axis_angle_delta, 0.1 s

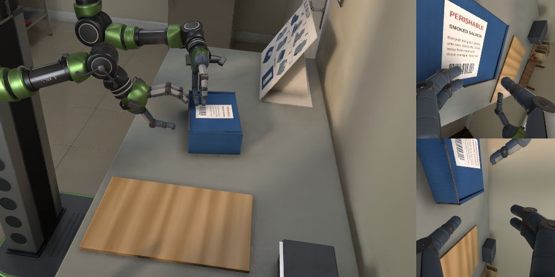R 477 -135 152, 93 16 -34, 34 6 94, 80, tips 0 -49 146, 12 48 146, -12 48 147. L 532 -3 130, 21 -67 -71, 21 -67 71, 62, tips 0 34 145, 12 -46 148, -12 -45 147. Base. Camera 642 -1070 757, -6 81 -59, 99 13 7

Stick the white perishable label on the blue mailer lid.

right position: 0.0 0.0 0.0; gripper: 8.0; thumb: 0.0 0.0 0.0; index: 0.0 0.0 0.0; middle: 0.0 0.0 0.0
left position: 0.0 0.2 0.6; rotation: -0.91 0.41 0.11 0.2; gripper: 5.2; thumb: 0.0 0.0 0.0; index: 0.0 1.1 -0.1; middle: 0.0 1.1 0.0
base: 0.0 0.0 0.0
